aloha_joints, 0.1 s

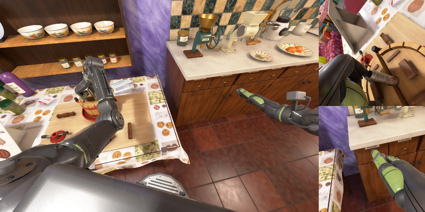R joints 67 83 -76 120 -99 30 -121, 460 -241 285, 7 67 -74, 99 -10 1, 28, tips 55 104 74, 26 141 100, 5 154 102, -18 145 97, -40 123 85. L joints 47 7 33 73 -63 -111 56, 441 511 187, -18 -8 -98, 41 -91 0, 19, tips 16 -22 124, 16 -68 125, 7 -45 62, -10 -43 56, -22 -42 51. Torso joints 447. Base. Camera 97 16 675, 61 14 -78, 22 -98 0
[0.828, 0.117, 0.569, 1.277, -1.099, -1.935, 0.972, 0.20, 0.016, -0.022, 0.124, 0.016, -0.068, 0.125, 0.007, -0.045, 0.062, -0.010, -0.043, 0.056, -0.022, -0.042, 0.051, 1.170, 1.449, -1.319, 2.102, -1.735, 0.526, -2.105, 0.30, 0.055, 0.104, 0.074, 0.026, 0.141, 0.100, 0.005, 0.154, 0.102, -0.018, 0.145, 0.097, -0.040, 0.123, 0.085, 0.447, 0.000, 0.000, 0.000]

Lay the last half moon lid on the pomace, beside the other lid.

[0.830, 0.118, 0.569, 1.278, -1.100, -1.937, 0.971, 0.04, 0.018, -0.042, 0.119, 0.018, -0.049, 0.120, 0.007, -0.045, 0.062, -0.010, -0.044, 0.056, -0.022, -0.042, 0.050, 1.170, 1.449, -1.319, 2.102, -1.735, 0.526, -2.105, 0.30, 0.055, 0.104, 0.074, 0.026, 0.144, 0.096, 0.005, 0.154, 0.102, -0.018, 0.144, 0.098, -0.040, 0.123, 0.085, 0.447, 0.000, 0.000, 0.000]
